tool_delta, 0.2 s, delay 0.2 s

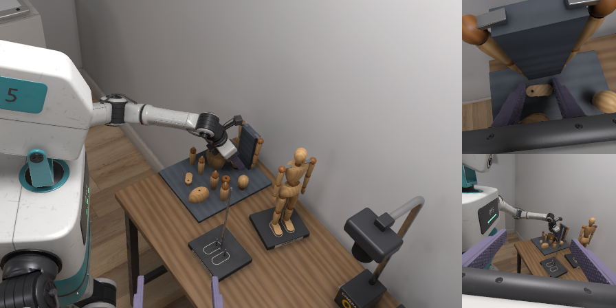R -1 902 498, -7 21 98, 100 3 7, 128. L 160 1316 1208, 42 86 27, 54 0 -84, 53. Base. Camera 1346, 8 73 68, 99 -11 0

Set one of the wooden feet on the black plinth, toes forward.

L501500498500500500497 B500500500
